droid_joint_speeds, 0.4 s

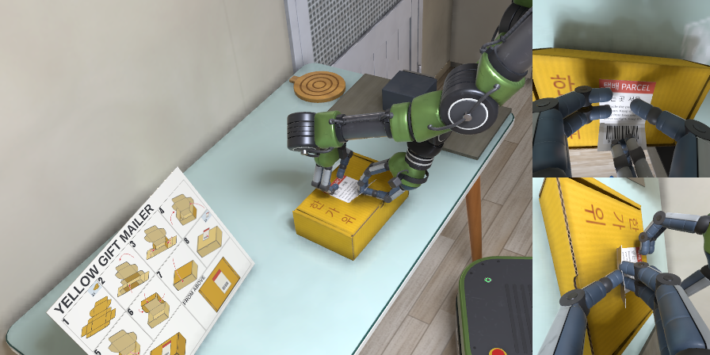R joints -49 5 79 -7 -66 70, 492 90 105, 80 -10 -59, 52 -36 77, 0, tips 0 -5 143, 12 6 146, -12 6 146. L joints -9 28 51 42 -96 67, 566 60 98, -5 -8 -100, -50 -86 10, 20, tips 0 19 130, 12 -18 130, -12 -18 130. Torso joints 735. Base. Camera 413 1184 1114, 21 -73 -65, -98 -15 -14

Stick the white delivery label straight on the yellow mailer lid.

[0.00, 0.00, 0.00, 0.00, 0.00, 0.00, 1.00, 0.000, -0.023, 0.013, 0.000, 0.028, 0.018, 0.000, 0.028, 0.016, 0.00, 0.07, -0.27, 0.00, 0.14, -0.13, 0.84, 0.000, 0.000, 0.000, 0.000, 0.000, 0.000, 0.000, 0.000, 0.000, 0.000, 0.000, 0.000, 0.000]
